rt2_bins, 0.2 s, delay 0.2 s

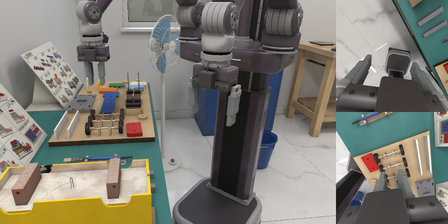R 526 -265 227, -1 1 -100, 60 -80 -1, 28. L 524 185 227, 0 0 -100, 0 -100 0, 94. Base. Camera 1049 458 483, -72 -57 -40, -62 79 1

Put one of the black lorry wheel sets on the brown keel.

0 135 124 122 128 128 132 179 128 128 128 128 128 128 0 128 128 128
